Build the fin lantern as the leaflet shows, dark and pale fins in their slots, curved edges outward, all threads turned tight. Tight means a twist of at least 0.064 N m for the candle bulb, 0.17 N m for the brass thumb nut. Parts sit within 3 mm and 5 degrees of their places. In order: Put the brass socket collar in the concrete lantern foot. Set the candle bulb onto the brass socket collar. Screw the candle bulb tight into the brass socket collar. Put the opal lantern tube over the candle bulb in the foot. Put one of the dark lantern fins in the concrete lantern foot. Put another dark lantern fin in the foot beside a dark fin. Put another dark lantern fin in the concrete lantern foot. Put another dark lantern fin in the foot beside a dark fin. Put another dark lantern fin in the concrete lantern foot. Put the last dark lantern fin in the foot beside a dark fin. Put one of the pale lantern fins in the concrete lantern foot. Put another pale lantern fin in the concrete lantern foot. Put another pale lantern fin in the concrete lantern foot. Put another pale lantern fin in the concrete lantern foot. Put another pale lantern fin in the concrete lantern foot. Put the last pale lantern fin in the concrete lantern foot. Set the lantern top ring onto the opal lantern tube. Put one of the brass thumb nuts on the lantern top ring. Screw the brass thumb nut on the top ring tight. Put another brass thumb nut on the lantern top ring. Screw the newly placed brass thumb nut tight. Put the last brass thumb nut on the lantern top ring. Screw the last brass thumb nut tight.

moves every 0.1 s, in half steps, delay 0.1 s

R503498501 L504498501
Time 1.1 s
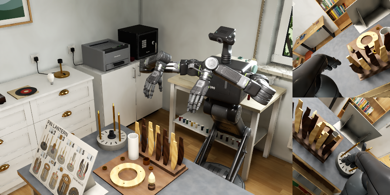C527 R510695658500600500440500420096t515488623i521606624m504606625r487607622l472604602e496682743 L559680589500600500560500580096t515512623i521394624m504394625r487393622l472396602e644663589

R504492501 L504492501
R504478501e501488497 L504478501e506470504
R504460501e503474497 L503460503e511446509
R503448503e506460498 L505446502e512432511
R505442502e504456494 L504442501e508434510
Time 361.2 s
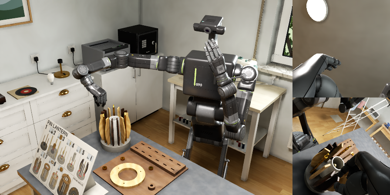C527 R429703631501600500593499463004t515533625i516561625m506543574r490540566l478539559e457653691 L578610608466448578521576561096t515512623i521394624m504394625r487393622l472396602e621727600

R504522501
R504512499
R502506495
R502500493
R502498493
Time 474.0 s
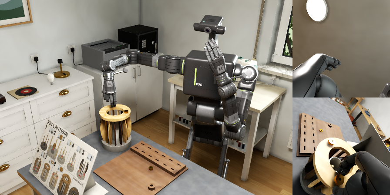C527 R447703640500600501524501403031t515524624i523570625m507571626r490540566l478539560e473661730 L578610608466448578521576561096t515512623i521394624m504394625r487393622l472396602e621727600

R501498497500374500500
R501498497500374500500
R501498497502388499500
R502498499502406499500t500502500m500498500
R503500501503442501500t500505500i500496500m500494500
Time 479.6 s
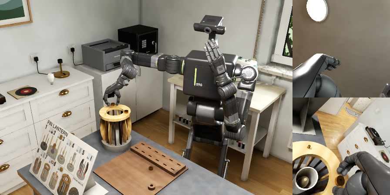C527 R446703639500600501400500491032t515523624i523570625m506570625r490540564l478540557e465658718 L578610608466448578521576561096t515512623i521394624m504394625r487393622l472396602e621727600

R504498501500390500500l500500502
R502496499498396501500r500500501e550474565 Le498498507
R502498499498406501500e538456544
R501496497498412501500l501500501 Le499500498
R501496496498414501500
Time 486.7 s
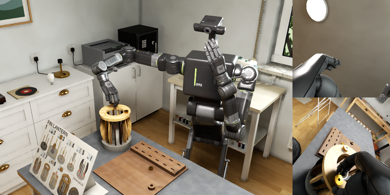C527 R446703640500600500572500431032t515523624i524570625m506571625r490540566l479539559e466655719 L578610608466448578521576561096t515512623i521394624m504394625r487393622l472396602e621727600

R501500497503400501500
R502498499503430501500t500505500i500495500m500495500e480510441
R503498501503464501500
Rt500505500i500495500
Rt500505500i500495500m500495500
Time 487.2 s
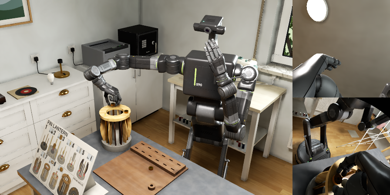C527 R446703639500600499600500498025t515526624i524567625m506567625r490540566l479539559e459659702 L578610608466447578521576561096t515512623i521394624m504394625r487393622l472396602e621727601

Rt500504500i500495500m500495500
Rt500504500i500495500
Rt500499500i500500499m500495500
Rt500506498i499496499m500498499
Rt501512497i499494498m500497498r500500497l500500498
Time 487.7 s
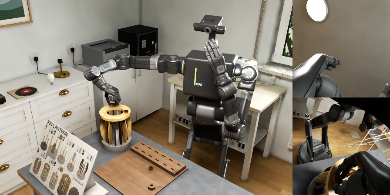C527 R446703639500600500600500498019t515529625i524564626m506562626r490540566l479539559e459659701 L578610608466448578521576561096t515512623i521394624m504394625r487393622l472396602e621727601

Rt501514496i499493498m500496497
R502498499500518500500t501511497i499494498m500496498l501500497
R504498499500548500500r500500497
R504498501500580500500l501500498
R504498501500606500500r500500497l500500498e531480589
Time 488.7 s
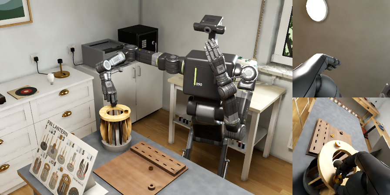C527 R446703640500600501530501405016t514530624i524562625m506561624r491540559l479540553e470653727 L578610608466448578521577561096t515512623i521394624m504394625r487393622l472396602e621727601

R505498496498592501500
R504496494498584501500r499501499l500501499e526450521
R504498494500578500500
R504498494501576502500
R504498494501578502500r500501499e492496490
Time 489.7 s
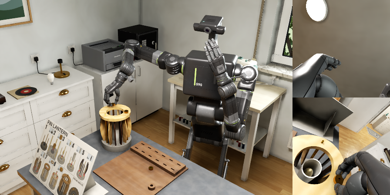C527 R447703640501600500405501468016t513531624i524562625m506562625r490543556l478542551e472645729 L578610609466448578521577561096t515512623i521394624m504394625r487393622l472396602e621727600

R501496491501572502500
R502496493503538501500
R500496494503514501500
hold
hold
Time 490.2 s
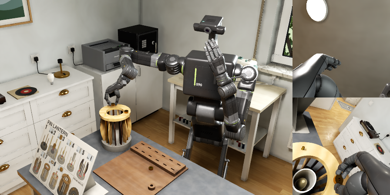C527 R447703640500600500400500509016t513531624i524562625m506562625r490543556l478542551e464653716 L578610608466448578521576561096t515512623i521394624m504394625r487393622l472396602e621727600

Rt505512497i499494499m500496499
Rt502505499i500498499m500498499
Rt500499500i500501500m500501500
Rt500499500
Rt500498500i500502500m500502500
Rt501498500i500503500m500502500
Rt501495500i500505500m500505500r500499501l500500501
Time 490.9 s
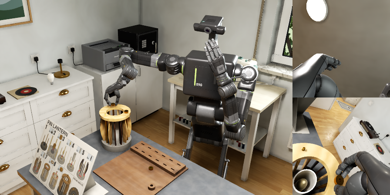C527 R446703639500600500400500509021t512528625i524564625m506564625r490543556l478542551e464653715 L578610608466448578521576561096t515512623i521394624m504394625r487393622l472396602e621727600

R501498497t502495500i500506500m500507500r500498504
Rm500505500r500499504l501498505
Rt501499500r500499507l500499503
R502498499500496500500t501500500r500499505l501497504
R502498499500470500500r500500504l501498503
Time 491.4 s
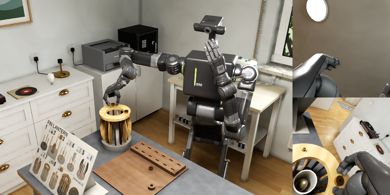C527 R446703639500600500400500509032t514523625i524570625m506570625r490541563l478540555e464653715 L578610608466448578521576561096t515512623i521394624m504394625r487393622l472396602e621727600

R504500499500440500500r500500502
R504498501500412500500r500500502l500500502e551454580
R505498502500394500500
R503496501498398501500
R503496501498408501500r500500501l500501501
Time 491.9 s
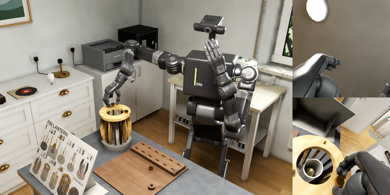C527 R447703639500600501415501447032t515523625i524570625m506570625r490540565l479538559e472645728 L578610608466448578521576561096t515512623i521394624m504394625r487393622l472396602e621727600

R501498497500418500500
R499498498498422501500
R499498498497424499500
R499496498497428499500e494530502
R501496497500424500500e483548493
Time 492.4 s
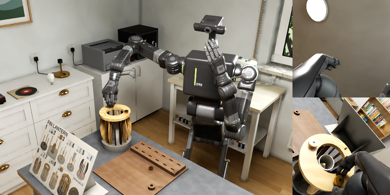C527 R447703640500600501469501405032t515523625i524570625m506570625r490540566l479539559e478641735 L578610608466448578521576561096t515512623i521394624m504394625r487393622l472396602e621727600

R501498497500414500500
R501498497500404500500
R501500497500394500500
R501498497500384500500
R501498497500378500500
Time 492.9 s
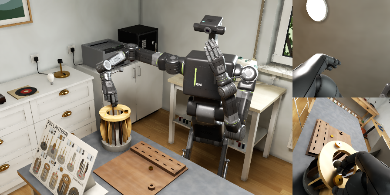C527 R447703640500600500549500413032t515523625i524570625m506570625r490540566l479539559e471651727 L578610608466448578521576561096t515512623i521394624m504394625r487393622l472396602e621727600

R501498497500374500500
R501500497503384501500
R502500499503400501500t500501500
R502498499503434501500t500506500i500495500m501496500
R503498501503468501500
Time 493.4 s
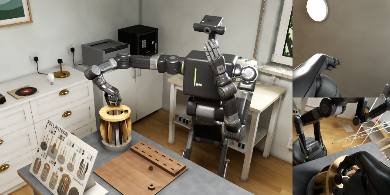C527 R447703639500600499600500490032t515523625i524570625m506570625r490540566l479539559e460659705 L578610608466448578521576561096t515512623i521394624m504394625r487393622l472396602e621727600

R501498502t500505500i500495500m500495500
Rt500505500i500495500m500495500
Rt500505500i500495500m500495500
Rt500500499i500495500m500495500
Rt500499500i499500500m500495500
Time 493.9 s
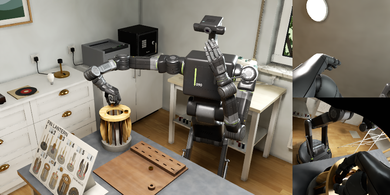C527 R446703639500600500600500498018t515530625i524564626m507563625r490540566l479539559e459660701 L578610608466448578521576561096t515512623i521394624m504394625r487393622l472396602e621727600

Rt501505499i499497499m500499500
Rt501512497i499495498m500498498r500500498l500500499
Rt502516496i499492498m499496498r500500497l501500497
R502498499500520500500t501512497i499494498m499496498
R504498501500550500500r500500497
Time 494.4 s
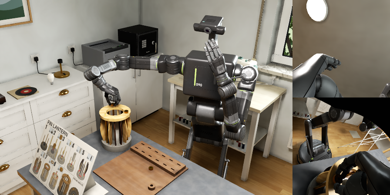C527 R446703639500600500600500493016t514531624i524563626m506562625r490540564l479539557e459660702 L578610608466448578521576561096t515512623i521394624m504394625r487393622l472396602e621727600

R504498501500584500500i499493498r500500497l500500498
R504498501500608500500t502512497l500500498
R504498499498622501500r500500497l500500498e546472603
R504498499498626501500t503514496m500496498r500500497l500501498
R506498498498620501500t504516495i498493498m500495498l500501498e556474589
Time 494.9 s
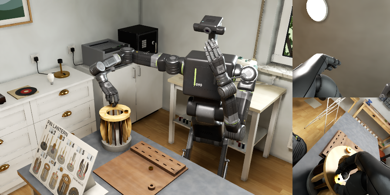C527 R446703640500600501556501417016t513531624i524562625m506561625r491540560l479540554e468653723 L578610608466448578521576561096t515512623i521394624m504394625r487393622l472396602e621728599

R505498496498610501500r500501497l500501498
R505498496498602501500l500501498
R504498494498590501500
R504498494498580501500i499492498r499501499l500501499e522454514
R504498494498576501500
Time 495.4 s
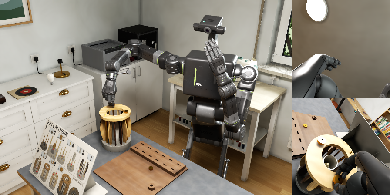C527 R446703640500600501473501404016t513531624i524562625m506561625r490541557l478541551e478644735 L578610608466448578521576561096t515512623i521394624m504394625r487393622l472396602e621727600

R506498494500574500500
R504498492500576500500t505516496r500502499
R504498492500578500500
R504498492501588502500
R501498491501600502500e448542442
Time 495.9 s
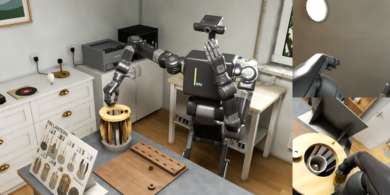C527 R447703640501600500418501442015t512531624i524562626m506562625r490543556l478542551e475641731 L578610609466448578521576561096t515512623i521394624m504394625r487393622l472396602e621727601

R501498491501606502500t507515495e438558424
R501498491501598502500e440566419
R499498492501574502500t504509498i499496499m500497499e457550430
R501498491501538502500t500501500i500499500m500499500
Rt500499500i500501500m500501500
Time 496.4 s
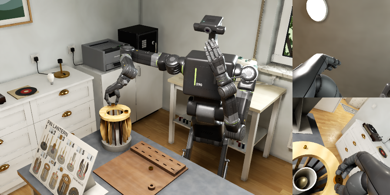C527 R447703640500600500400500507016t512530624i524562626m506562625r490543556l478542551e465652718 L578610608466448578521576561096t515512623i521394624m504394625r487393622l472396602e621727600

Ri500502500m500502500
Rt501498500i500503500m500502500
Rt501498500i500503500m500502500
Rt502493500i500507500m500507500r500499502l500499501
Rt502494500m501508500r500498506l500499503
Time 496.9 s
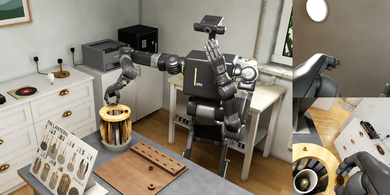C527 R447703639500600500400500509023t512527625i524566626m506565626r490543556l478542551e464653715 L578610608466448578521576561096t515512623i521394624m504394625r487393622l472396602e621727600

Rt502496500i500504500m501505500r500499504l500499503
Rt502500500m500501500r500498506l501498506
R502498499500486500500r500499505
R502498499500456500500m500499500l500500503
R502498499500426500500l500500502
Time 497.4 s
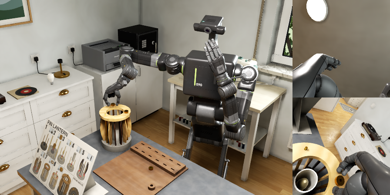C527 R446703639500600500400500502033t515523625i524571626m506571625r490541564l479539558e464652716 L578610608466448578521576561096t515512623i521394624m504394625r487393622l472396602e621727600

R504496501500402500500r500500501
R504496501500394500500e560452575
R503496501500404500500e549456551
R502498499498416501500r500500501
R499498498498422501500
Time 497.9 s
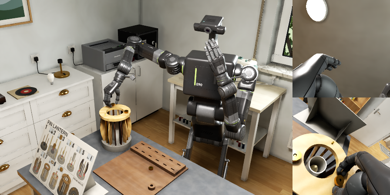C527 R447703639500600501434501425032t515523625i524571626m506571625r490541566l478539559e477639733 L578610608466448578521576561096t515512623i521394624m504394625r487393622l472396602e621727600

R499496496498424501500e508502512
R499496498497426499500e496532508
R501496497497426499500e488548502
R501498497500420500500
R501500497501410502500
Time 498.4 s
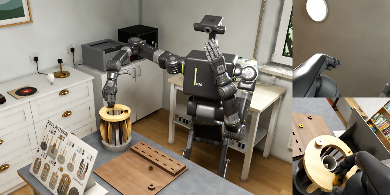C527 R447703639500600500488500401032t515523625i524571626m506571625r490541566l478539559e477643734 L578610608466448578521576561096t515512623i521394624m504394625r487393622l472396602e621727600

R501500497500402500500
R501498497500392500500
R501498497502380499500
R501498497502374499500
R501498497502376499500
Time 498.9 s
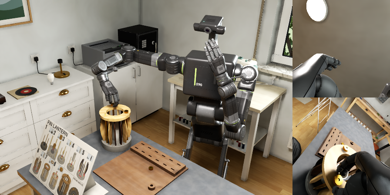C527 R447703640500600500572500431032t515523625i524571626m506571625r490541566l478539559e467653721 L578610608466448578521576561096t515512623i521394624m504394625r487393622l472396602e621727600

R502498499500392500500
R502498499501412502500t500503500i500496500m500497500
R503498501503448501500t500506500i500493500m500495500
Rm500495500
R501500502t500505500i500493500m500494500
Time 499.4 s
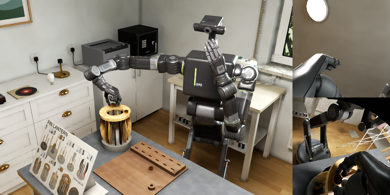C527 R447703639501600500600499498025t515527625i524566626m506567626r490541566l478539559e459660702 L578610608466447578521576561096t515512623i521394624m504394625r487393622l472396602e621727600

Rt500505500i500493500m500494500
Rt500499500i500498500m500494500
Rt500499500m500494500
Rt501506498i499494498m500498499
Rt501513497i499491498m500497498r500500498l501500499
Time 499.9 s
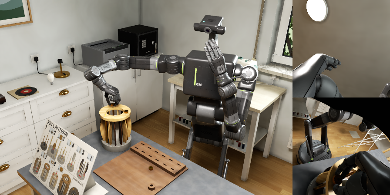C527 R447703639500600500600500498018t515528625i524563626m506561626r490541566l478539559e459660701 L578610608466448578521576561096t515512623i521394624m504394625r487393622l472396602e621727600

Rt502517495i498489497m499495496r500500497l501500497
R502498499500504500500t502512497i498492498m500496498
R502498499500532500500t502512497i498491497m500495498r500500497
R502498499501564502500t502511497m500496498r500500497l501500498
R503498501501594502500l501501498
R504498501499614503500t502513497m499495498r500500497l500501498e540472598 Le498500501
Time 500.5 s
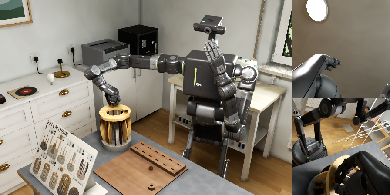C527 R446703639500600501597500477016t514530624i524562626m507561625r490540562l479539556e460659706 L578610608466448578521576561096t515512623i521394624m504394625r487393622l472396602e621727600

R504498499498624501500t503514496i498491497r500500497l500500498
R504498499498624501500t504516496i498490497m500494498l500500498
R504498499498618501500t504517495r500501497l500501498
R503498497498608501500
R503498497498596501500l500501499
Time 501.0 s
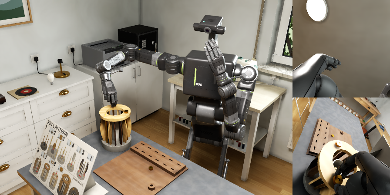C527 R446703640500600501531501405016t513530624i524561626m506561625r490541558l479540553e472651729 L578610608466448578521576561096t515512623i521394624m504394625r487393622l472396602e620727600

R505498496498584501500e530450526
R504498494498578501500t505516496r499501499l500501499
R504498494498574501500
R504498494500574500500
R504498494500576500500
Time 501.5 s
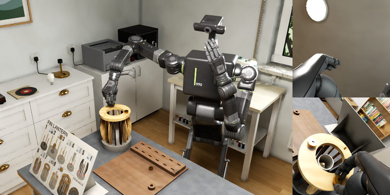C527 R446703640500600501458501409016t513530625i524561626m506561625r490542556l478542551e478640735 L578610608466448578521576561096t515512623i521394624m504394625r487393622l472396602e620727601

R504498494501578502500
R504498492499588503500
R504498492499602503500
R502498493500604500500t506516495r500501499
R501498491500594500500
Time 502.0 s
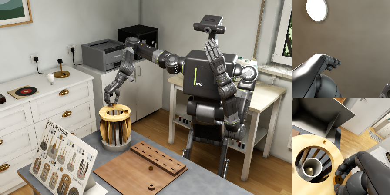C527 R446703640500600500407500462016t513530625i524561626m506561625r490542556l478542551e472642727 L578610609466448578521576561096t515512623i521394624m504394625r487393622l472396602e621727601

R501498491501566502500
R502496493501532502500
R502496493
Rt507517495
hold
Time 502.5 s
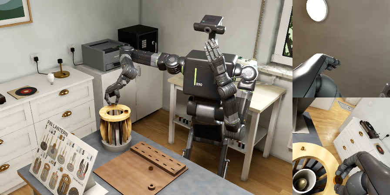C527 R446703640500600500400500509016t513530624i524561626m506561625r490543556l478542551e464652716 L578610608466448578521576561096t515512623i521394624m504394625r487393622l472396602e621727601

Rt505512497i499493498m500496498
Rt501503499i500498499m500499499
Rt500499500i500501500m500501500
Rt500499500i500501500m500501500
Rt500498500i500502500m500502500
